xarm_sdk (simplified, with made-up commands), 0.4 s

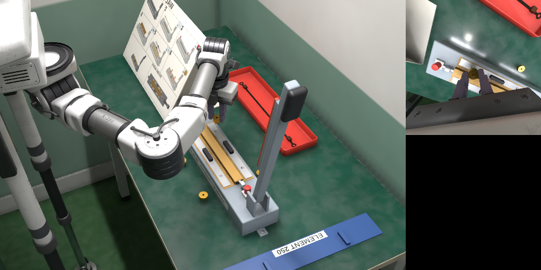R 654 -2 122, 0 1 -100, 76 -65 0, 24. Base. Camera 359 -1028 1055, 17 71 -69, 96 -27 -3
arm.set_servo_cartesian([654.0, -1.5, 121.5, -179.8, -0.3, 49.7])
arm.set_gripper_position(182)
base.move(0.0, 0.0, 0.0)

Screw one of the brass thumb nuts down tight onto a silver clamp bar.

arm.set_servo_cartesian([650.9, -2.3, 120.6, -179.8, -0.3, 50.7])
arm.set_gripper_position(138)
